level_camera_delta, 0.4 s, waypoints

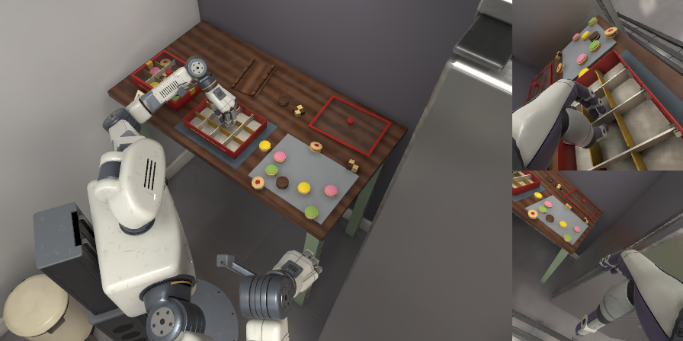R 54 903 312, 0 100 0, 58 0 81, 96, tips 15 -12 123, 21 106 124, 4 106 125, -13 107 122, -28 104 102. L -130 1205 1011, 7 100 -4, -77 8 63, 16, tips 15 -31 124, 24 -62 125, 7 -62 125, -10 -41 63, -22 -39 56. Base. Camera 1238, -1 83 55, 100 1 0

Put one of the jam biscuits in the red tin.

R500500500 L500463500500500500501i500500500m500499500r500500502l500500503 B500500500
